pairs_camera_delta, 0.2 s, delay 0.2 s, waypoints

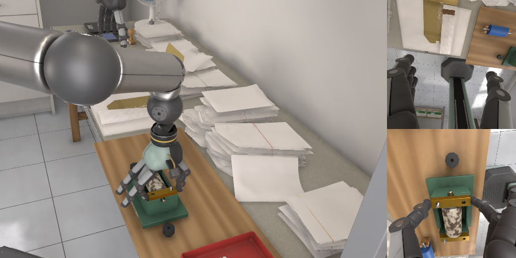R -78 150 951, -7 85 52, -91 16 -39, 69, tips 0 -46 145, 23 99 132, 0 41 147, -23 98 133. L -243 -291 1205, -7 85 53, 48 49 -73, 126, tips 0 76 145, 23 -74 147, 0 -74 147, -23 -74 147. Base. Camera 726, 6 -85 -53

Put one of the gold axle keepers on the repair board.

R: position x=+1 y=-6 z=-3 rotation rx=+0.1 ry=-0.4 rz=-0.5 grip=-15 thumb thumb_x=+0 thumb_y=+13 thumb_z=-1 index index_x=+0 index_y=-6 index_z=+5 middle middle_x=+0 middle_y=-18 middle_z=-3 ring ring_x=+0 ring_y=-6 ring_z=+5 | L: position x=+0 y=+0 z=+0 rotation rx=+0.0 ry=+0.0 rz=-0.1 | base forward=+0 left=+0 turn_left=+0.0
